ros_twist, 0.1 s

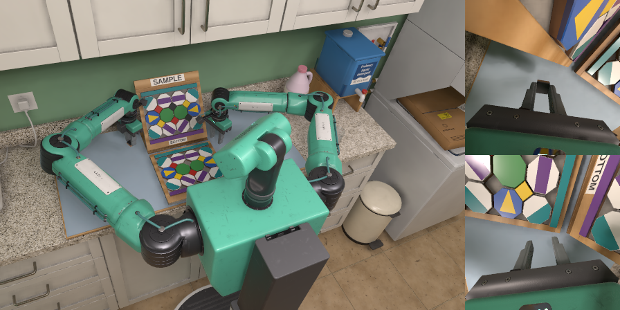R 603 -140 80, 0 0 -100, 93 37 0, 37. L 696 197 81, 1 0 -100, -91 -41 -1, 24. Base. Camera -412 373 1207, 59 -35 -73, -40 -91 11

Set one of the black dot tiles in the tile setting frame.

right_twist: {linear: {x: -0.056, y: -0.262, z: -0.003}, angular: {x: 0.01, y: -0.01, z: 1.05}}
right_gripper: {position: 0.037}
left_twist: {linear: {x: -0.231, y: -0.161, z: 0.001}, angular: {x: -0.05, y: 0.01, z: 0.31}}
left_gripper: {position: 0.015}
cmd_vel: {linear: {x: 0.000, y: 0.000}, angular: {z: 0.00}}
